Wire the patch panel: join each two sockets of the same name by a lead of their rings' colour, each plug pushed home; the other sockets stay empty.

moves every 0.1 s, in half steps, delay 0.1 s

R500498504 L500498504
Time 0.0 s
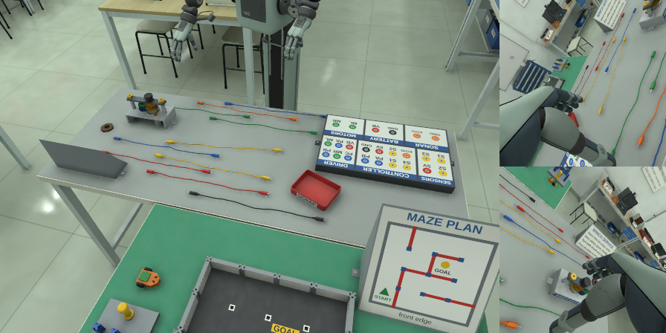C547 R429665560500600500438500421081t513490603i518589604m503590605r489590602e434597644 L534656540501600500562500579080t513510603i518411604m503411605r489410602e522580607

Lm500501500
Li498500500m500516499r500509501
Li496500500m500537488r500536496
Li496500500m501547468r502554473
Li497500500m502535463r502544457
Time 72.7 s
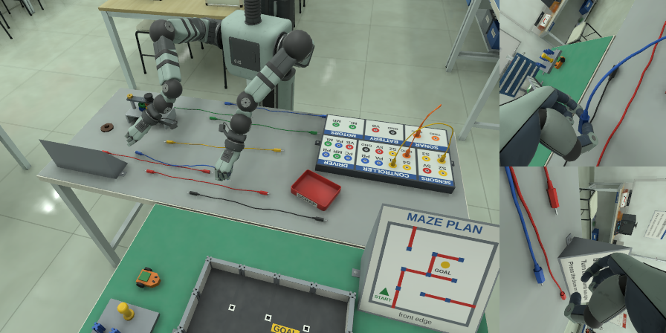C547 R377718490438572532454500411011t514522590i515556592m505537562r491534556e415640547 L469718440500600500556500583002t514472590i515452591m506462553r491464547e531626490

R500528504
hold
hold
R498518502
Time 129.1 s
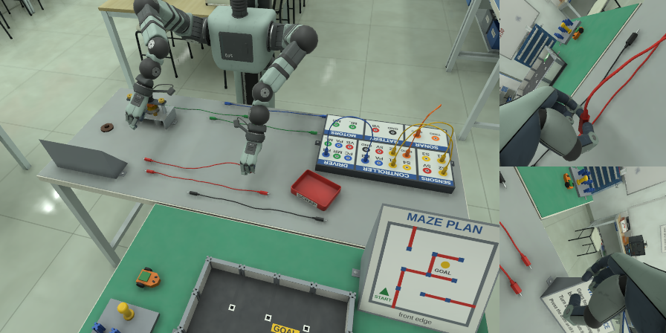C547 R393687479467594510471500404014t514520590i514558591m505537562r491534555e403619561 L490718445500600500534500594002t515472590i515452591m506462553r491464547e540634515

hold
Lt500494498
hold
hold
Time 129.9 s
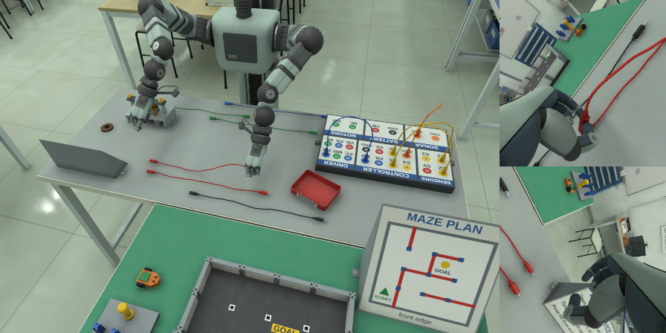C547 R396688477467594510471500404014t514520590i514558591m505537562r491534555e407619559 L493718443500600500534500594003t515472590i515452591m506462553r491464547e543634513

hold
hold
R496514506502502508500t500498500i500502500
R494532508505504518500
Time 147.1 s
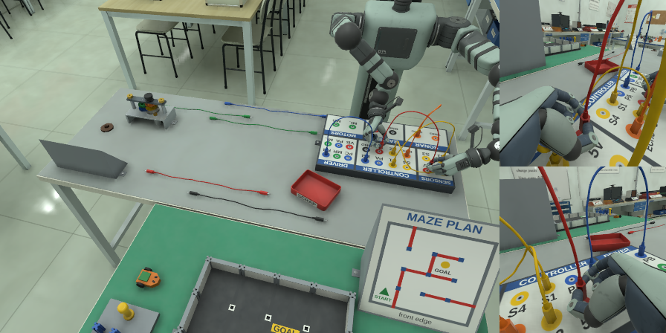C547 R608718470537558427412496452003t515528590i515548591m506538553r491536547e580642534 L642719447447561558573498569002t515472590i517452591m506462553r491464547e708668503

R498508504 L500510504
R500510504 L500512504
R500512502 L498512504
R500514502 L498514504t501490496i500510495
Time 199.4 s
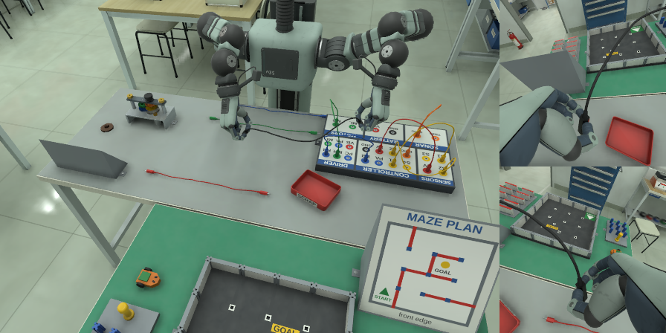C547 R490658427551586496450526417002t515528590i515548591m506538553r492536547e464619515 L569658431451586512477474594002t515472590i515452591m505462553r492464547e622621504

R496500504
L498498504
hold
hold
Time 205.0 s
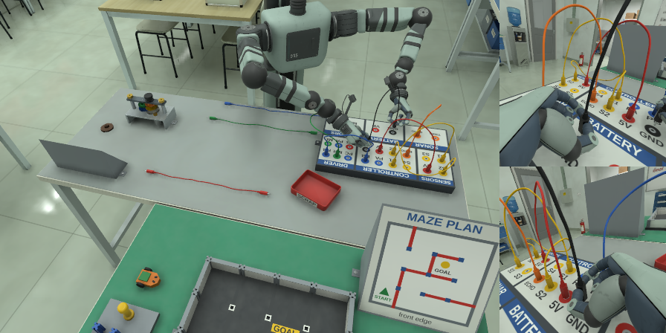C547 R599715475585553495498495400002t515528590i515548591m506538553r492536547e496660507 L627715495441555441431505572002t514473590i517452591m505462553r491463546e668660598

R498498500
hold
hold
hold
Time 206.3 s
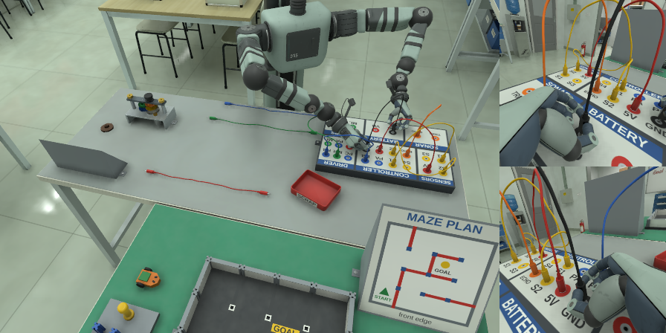C547 R599719474584555494498493400002t515528590i515548591m506538553r492536547e497662507 L628720496440558445431497572003t515472590i516452591m505462553r492463546e667659596

R498510502t500508496i502492496 L496510502t501491496i501508496
Rt500510495i502491495 L498508502t501490496i502509495
R498508502t500512494i502489494 Lt501488495i503511494
Rt500513494i501488493 Lt501487494i503513492
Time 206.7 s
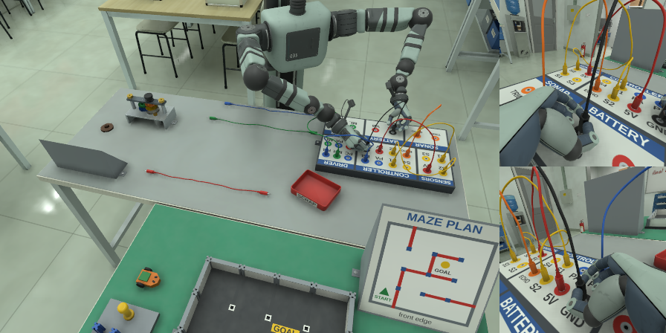C547 R599720474584554494498493400002t516528589i517548591m506538553r492536547e498662507 L628721496440558445431497572002t516472589i515452591m505462553r491463546e667659596

Rt500515492i502486491 Lt501486493i503514491
Lt501485493i504515490
hold
hold
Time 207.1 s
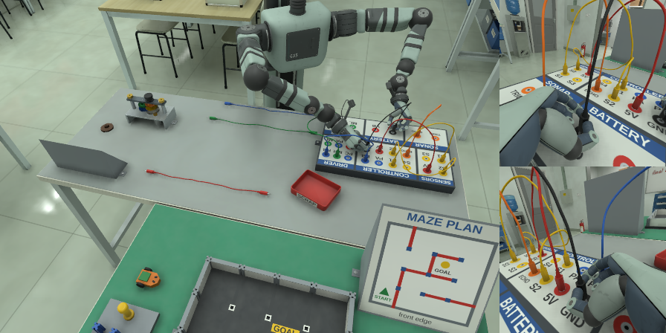C547 R599720474584554494498493400002t516529589i516548591m506538553r492536547e498662507 L628721496440558445431497572001t516471589i515451591m505462553r492463546e667659596

R494510506492500500500 L494506506494500494500e500518500
R494516508486500501500 L492510508488500489500
R496516508488502510500 L494512508495500484500
R496516504497502522500 L496514506509500484500
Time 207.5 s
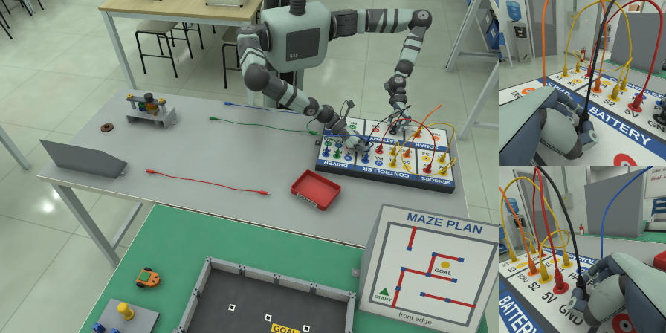C547 R599721474583554491497487401001t516529589i516548591m506538553r492536547e499662507 L628722496443558442431505572001t516471590i515451591m505462553r492463546e668662596

R496516504501502528500 L496516504517498483500
R496518504501504532500 L496516504519498481500
R496518504499504534500 L496518504523500479500t499487493i504516489
R494518502501504532500i503484489 L498518506521500481500
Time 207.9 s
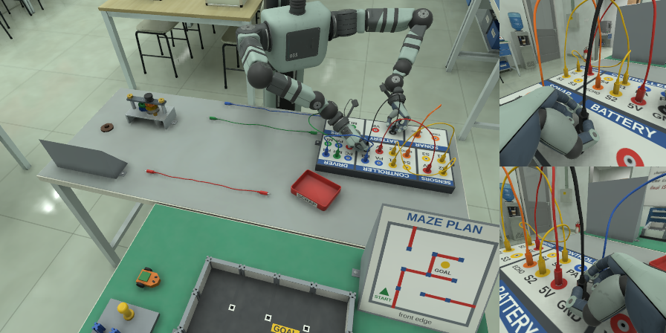C547 R598722474574567488497486401001t518529589i516548591m506538553r492536547e502660507 L628723496451568446431507572001t518470589i515451592m505462553r492463546e667659593

R494522502503502514500 L498522508510500494500
R492526502502498496500t497513494 L498524508498500504500
R492526504502498492500e486522497 L500524508496500506500t497488494i504517488
R492522504 L498522508
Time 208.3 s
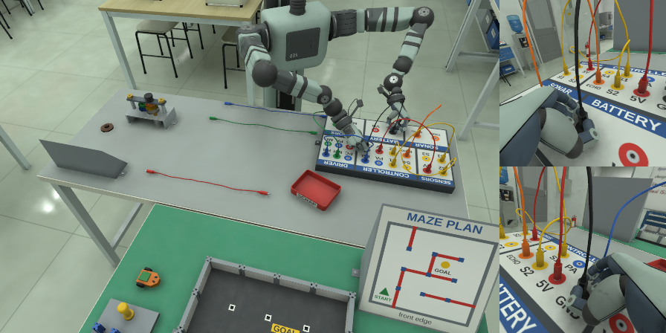C547 R598723474567573488497486401001t519530588i516549591m506538553r492536547e505660508 L628724496455574450431507572001t518470588i515451591m505462553r491463546e666657591

R492524504
Rt498513493i503484490 Lt498487493i503516490
hold
hold
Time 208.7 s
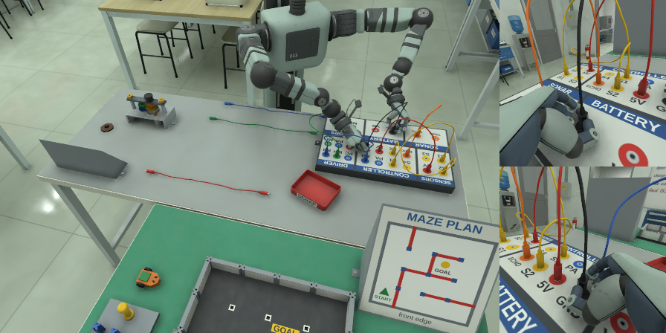C547 R598723474569571487497486401001t519530588i516549591m506538553r492536547e504661507 L628724496454572448431507572001t519470588i516451591m505462553r491463546e667658592

L498520506
hold
hold
hold
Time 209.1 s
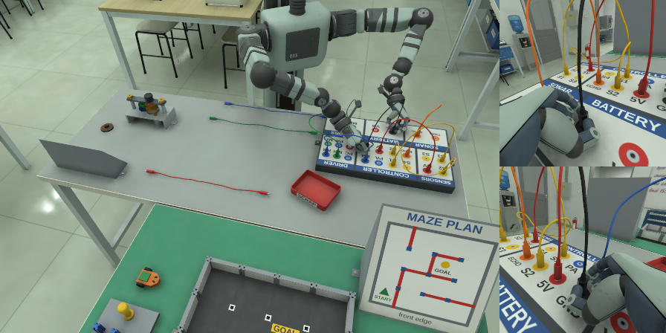C547 R598724474569571487497486401000t519530588i515549591m506538553r492536547e504661507 L628725496454572448431507572000t519470588i516451591m505462553r492463546e667658592

R492508504t498510496i502488493 L498508506t498490496i501513493
R492498504t499503499i501495498 L498496506t499497499i500505498
R494496502t500499500i499500500 L498494506t500501500i499500500
R492494504t499500500i498499500 L498492506t500500499
R484484505i499500499 L502484512
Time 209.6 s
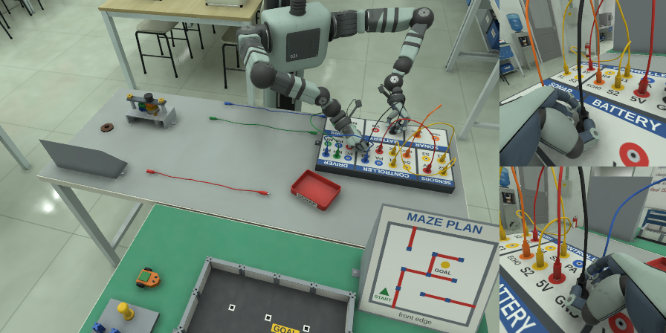C547 R598723474568573488497487401002t520529589i516549592m506538553r492536547e504660507 L628724497454573450431506572002t519471589i516450592m505462553r492463546e667657592

R474468507t500500499 L511466520t500500499i500501499
R460442510t500498499i500501498 L521436531500498500500t500502500i500499499
R452424510498498502500t499493501i499507499m500500502r500499502 L525412535502494498500t499507502i500493499m500500501r500501501
R464418505500498506500t497492501i499508500m500500505r500499504 L513400523506486496500t497508502i499492500m500501505r500502505
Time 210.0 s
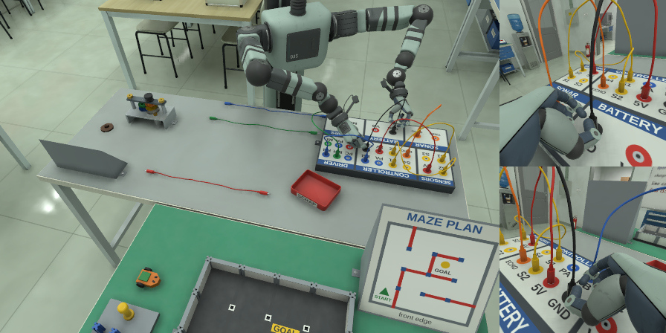C547 R593717475568572488497487401003t519529588i515550591m506538553r492536547e498656507 L631717500454573450431506572002t519471588i516449592m505462553r492463546e668656600

R480420503502498510500t496494502r500499504 L498398506512480494500t496506502m500500505r500503505
R490412498503498514500m500500505r500499505e499442514 L486398491514476493500i499498500m500500505r500502506
R490400498503496516500t498499501m500500505r500499504e503438518 L477400483514472493500t497501501m500500505r500501504
R490392502503496518500m500499504r500499503e505432524 L471402481512472494500i499500500r500500503
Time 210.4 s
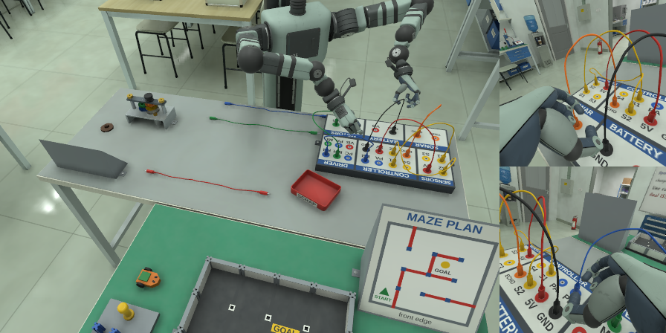C547 R588697476562578490500487401014t515521590i514558591m506537559r492534553e494641510 L632694502464578449421503561013t516479590i515442592m505463559r492466553e662637595

R488390502503496518500r500500502 L469406481512474494500t499501500r500500502
R480392503503494520500 L471420483512478496500m500500501
R466402501501494520500t499500500m499500501 L475436485510482498500
R438430499501494520500 L480454489508486498500e445446476
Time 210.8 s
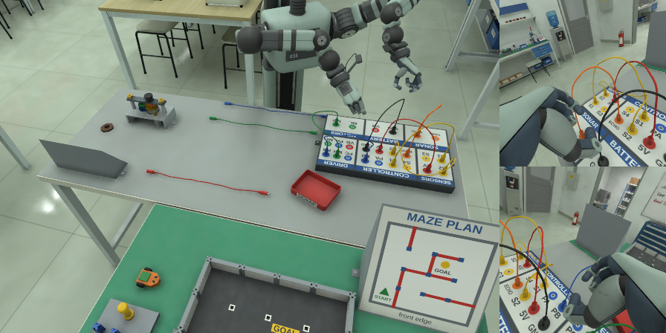C547 R585675476551586495506490401014t515521590i514558591m506536562r492534555e493626517 L627676498476584451411502546014t514479591i514442592m505463562r492466555e648618584

R412460496501494520500 L484464491506490498500
R396484494501494520500e428494509 L486476493504494498500
R392494494501496518500e424502507 L490486494502496498500
R392500494501496518500e424506511 L494492496
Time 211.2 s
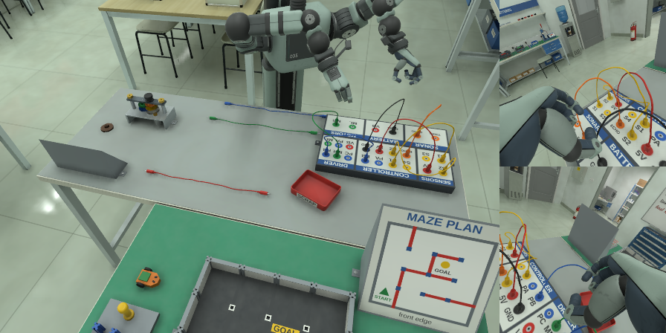C547 R566668476539592497511492401014t514521590i514558591m505537562r492534555e479623520 L624670496480586452409501540014t514479590i514442592m505463562r492466555e641612582

R394500494501494518500e427502517 L494496498500498500500e484488495
R394500496501494518500e429494529 L494498500e480484497
R392498496501494518500e431492533 L494496498502498500500e482486497
R392498496501494518500e436492539 L494498498e486494491
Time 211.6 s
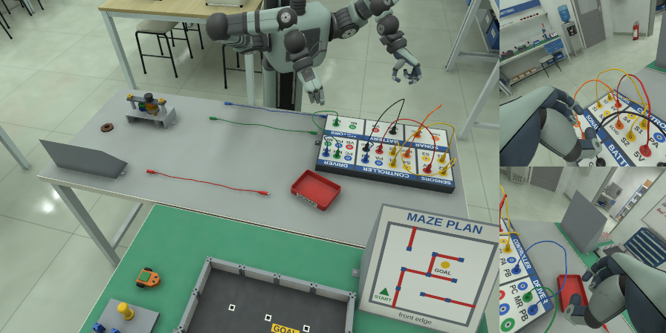C547 R546668475529596499515494401014t514521590i514558591m505537562r492534555e467623524 L623669495481586452408502539014t514479590i514442592m505463562r492466555e639610582

R394500494501494518500 L492500496502498500500
R400512496499494520500e447504532 L486500491502496500500
R406530496499494520500e455508528 L479500485502492500500
R430560497499494520500 L469500477504490500500e444484460
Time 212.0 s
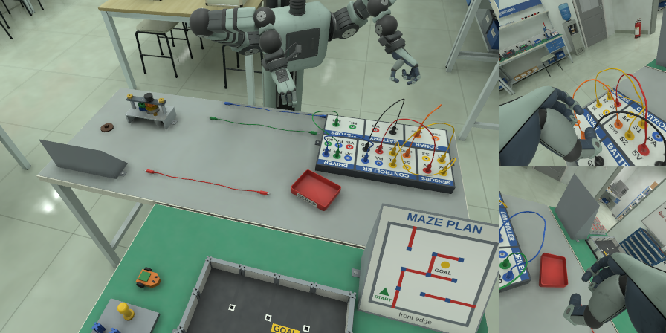C547 R521670474514599500521497402014t514521590i514558591m505537562r492534555e451623533 L621669493482587453407501537014t514479590i514442592m505463562r492466555e633608578

R456582500499494520500 L461500474506488498500e428478457
R478580501499494516500 L463498473506490498500e432484461
R490560500498496510500 L473500479506492500500e445490470
R498532502 L488500491
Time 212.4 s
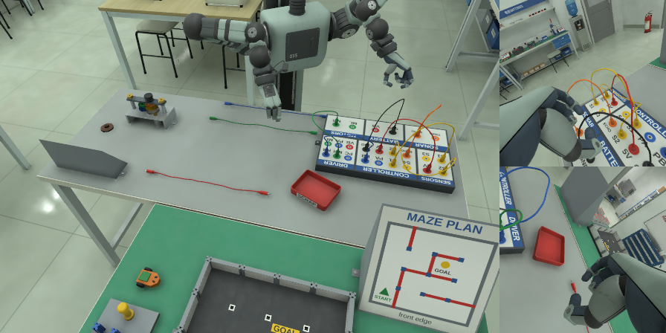C547 R512683474503600500525499403014t514521590i514558591m505537562r492534555e449627532 L614669488487589455405501530014t514479590i514442592m505463562r492466555e622605572

R502508504500500502500 L496498500500498500500
R502498504
hold
hold
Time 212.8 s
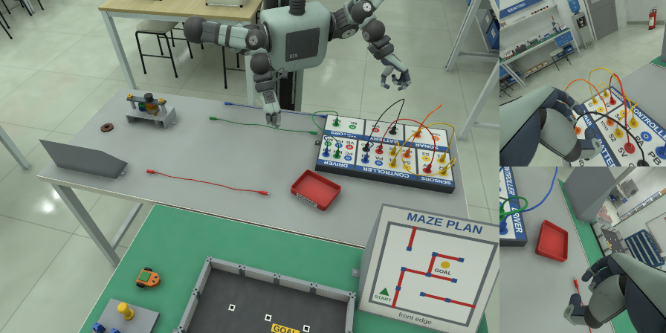C547 R512688474500600500526500403014t514521590i514558591m505537562r492534555e449628531 L612669487487589456404500528014t514479590i514442592m505463562r492466555e618604570

hold
L504500504
R502498502
L504500504
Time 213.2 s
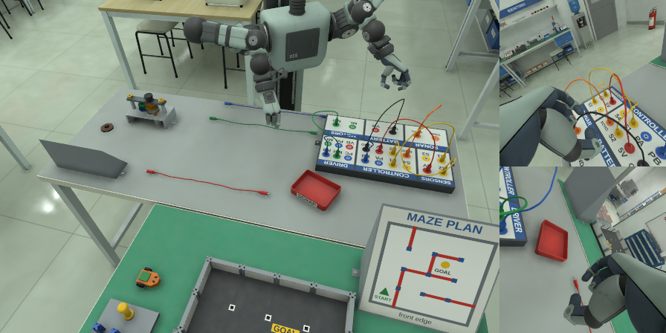C547 R511688473500600500526500403014t514521590i514558591m505537562r492534555e449628531 L612669487487589456404500528014t514479590i514442592m505463562r492466555e619604571

hold
hold
hold
L502522500494500502500
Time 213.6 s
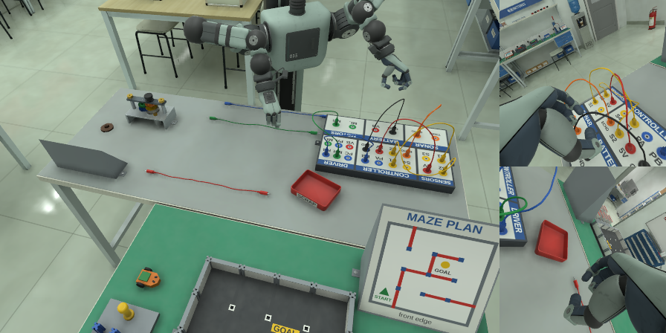C547 R512688473500600500526500403014t514521590i514558591m505537562r492534555e449628531 L613669487487589456404500528014t514479590i514442592m505463562r492466555e619604571

L502550498488500502500
L502578496482500503500
L502592494478500505500
L500598492476500505500
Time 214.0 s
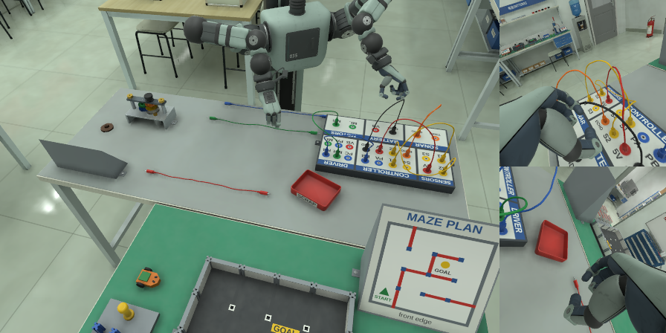C547 R512688473500600500526500403014t514521590i514558591m505537562r492534555e449628531 L613681485486584448404501528014t514479590i514442592m505463562r492466555e621607567

L500598492478500505500
L495596484480500503500
L493590474484500503500
L491576464490500502500
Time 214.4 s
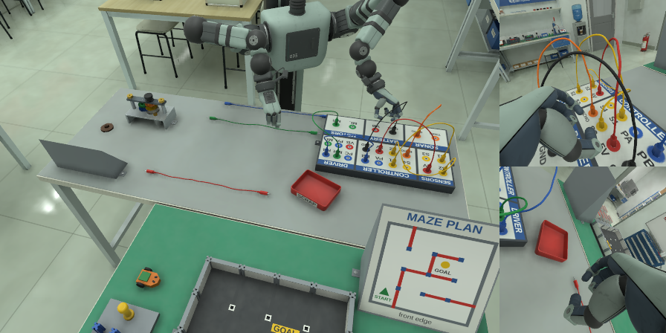C547 R512688473500600500526500403014t514521590i514558591m505537562r492534555e449628531 L612701482484575436404503528014t514479590i514442592m505463562r492466555e622618556

L492558462
L493538470498500500500
L495524480
L498510490e502518490
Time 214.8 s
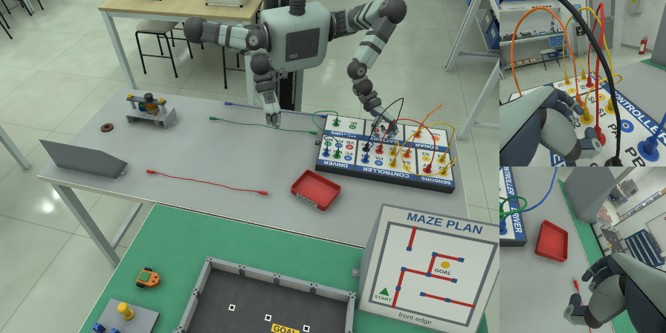C547 R512688473500600500526500403014t514521590i514558591m505537562r492534555e449628531 L610713474483573434404503528014t514479590i514442592m505463562r492466555e618628547

hold
hold
hold
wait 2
L498510496t500497500i500504500
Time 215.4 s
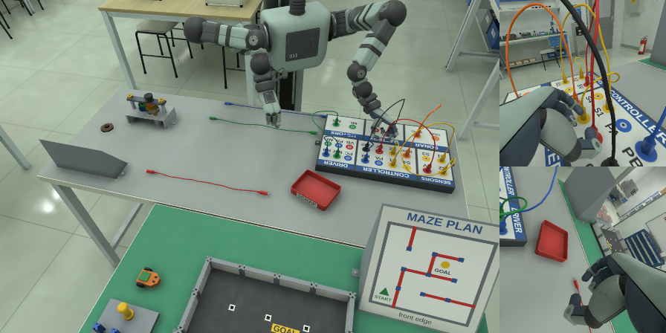C547 R512688473501600500526500403014t514521590i514558591m505537562r492534555e449628531 L610714473483573434404503528014t514479590i514442592m505463562r492466555e618630546

L496520488t500498499i500502499
L496522488t500492497i501507497m500500499r500500499
L498514490t500498500i500502500m500500501r500500501
L500508498t500499500i500503500m499500500r500499500
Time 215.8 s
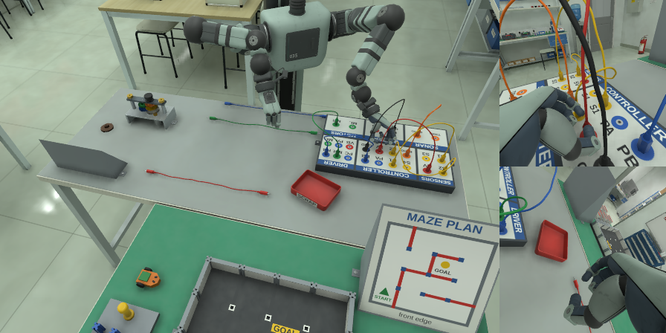C547 R512688473500600500526500403014t514521590i514558591m505537562r492534555e449628531 L609718471483573434404503528006t514474589i515447590m505463562r492466555e616634543

R502498504 Lt501494498i501507497m500500498r500499498
Lt500500501i500500501m500500501r500500501
Lt500498500i500502500m501500500r500501500
Lt500503502i500498502m500500502r500501501
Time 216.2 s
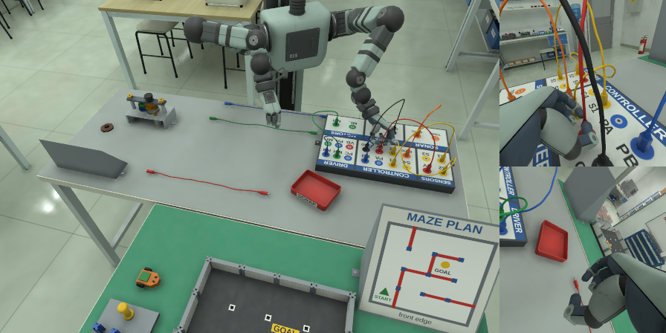C547 R512688473500600500526500403014t514521590i514558591m505537562r492534555e449628531 L609718471483573434404503528003t515472589i515449590m505464562r492466555e616634543

Lt500498501i500502501
Lt500497499i500503499m499500500
Lt501490495i502510495m500500498r500499498
Lt500499500i500501500m500499500r500499500
Lt500497499i500503499m500500499
Lt501493497i501506497m500500498r500500498
